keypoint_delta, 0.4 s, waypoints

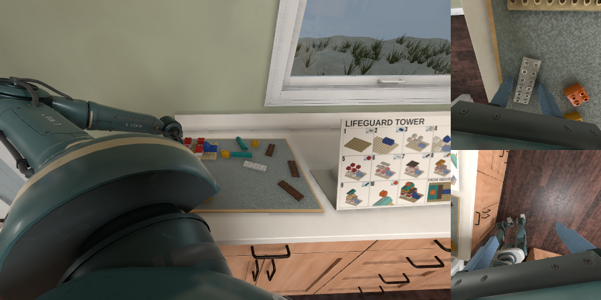R 445 32 -124, 0 100 0, 54 0 -84, 110. L -178 468 461, -1 100 0, 97 1 -24, 48. Base. Head 57 37. Camera 497, 0 60 80, 100 0 0

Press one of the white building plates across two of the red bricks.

R500500500 L500508500
